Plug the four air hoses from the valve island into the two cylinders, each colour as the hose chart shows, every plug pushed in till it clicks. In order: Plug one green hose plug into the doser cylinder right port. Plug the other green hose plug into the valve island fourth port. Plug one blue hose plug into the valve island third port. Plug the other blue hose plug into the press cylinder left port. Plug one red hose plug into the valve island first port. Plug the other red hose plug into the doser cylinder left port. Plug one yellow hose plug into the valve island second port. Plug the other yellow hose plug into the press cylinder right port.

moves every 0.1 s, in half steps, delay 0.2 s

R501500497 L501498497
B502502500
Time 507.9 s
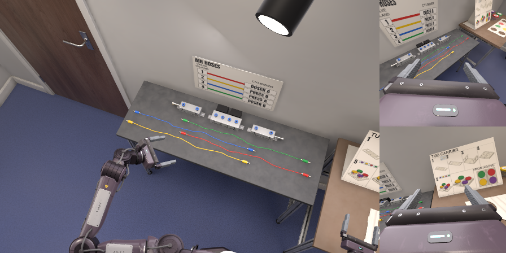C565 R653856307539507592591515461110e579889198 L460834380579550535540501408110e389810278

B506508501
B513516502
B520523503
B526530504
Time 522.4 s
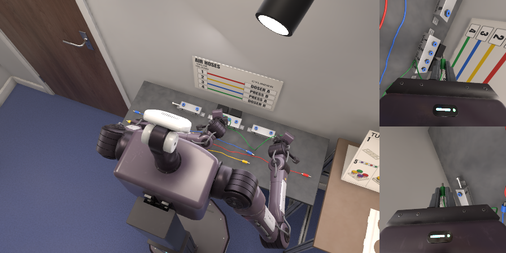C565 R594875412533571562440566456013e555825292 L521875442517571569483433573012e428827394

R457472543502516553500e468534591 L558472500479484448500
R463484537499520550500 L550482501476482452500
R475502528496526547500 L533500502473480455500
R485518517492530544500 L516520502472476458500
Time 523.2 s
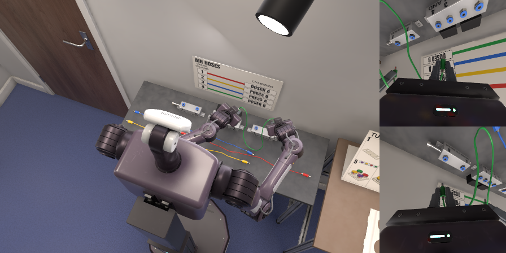C565 R582874425498581559401508487013e544834319 L539873444548568555431490572012e435834368

R497570497 L497568499e504498520
R497558499500502500500 L496558502e508496514
R499534498 L497534499500500500500
L497510497
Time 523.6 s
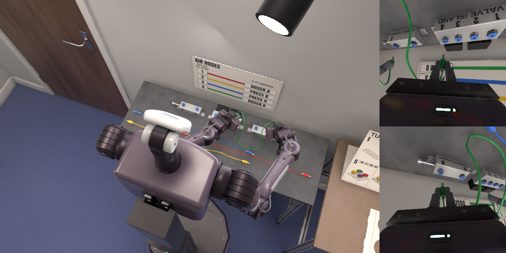C565 R582889425497582557400500495013e543834319 L539888444549568554426500567012e436834369

R497498497
hold
hold
hold
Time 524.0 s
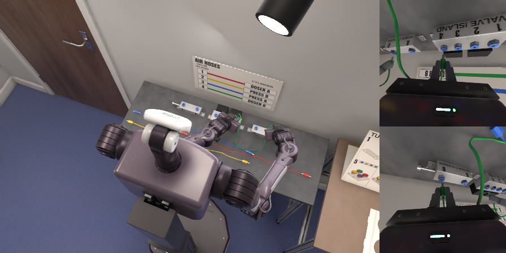C565 R582892425497582557400500495013e543834319 L539891443549568555426500567012e436834369

hold
R496496500 L497496499
hold
hold
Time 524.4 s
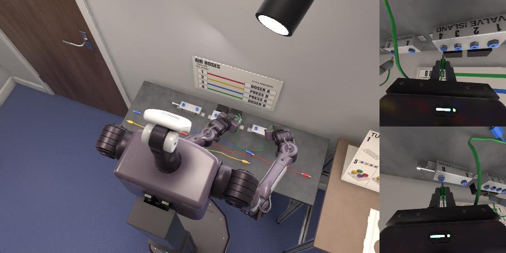C565 R582892425497582557400500495013e543834319 L539891443549568554426500567012e436834369

hold
R502506499 L496508500501500497500
R504512498 L495516498505500496500
R503512497 L497516497
R498508496 L497510499
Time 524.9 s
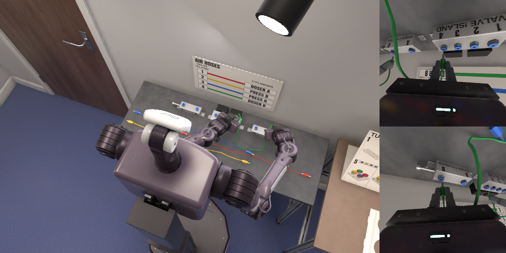C565 R582893425497582557400500495013e544834319 L539892443550567555426500567012e436834369

R498508496 L497508497
R498508496 L496508495
R498508496 L497510497
R498510496 L495512498
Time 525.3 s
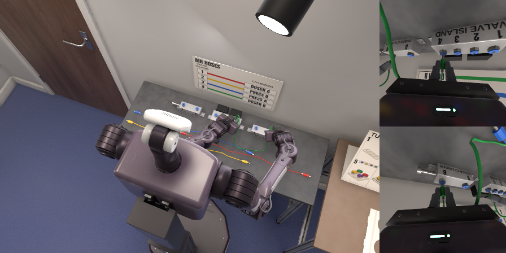C565 R583896425497582557400500495013e544834319 L539895443550566556426500567012e436834369

L495510498
hold
hold
hold
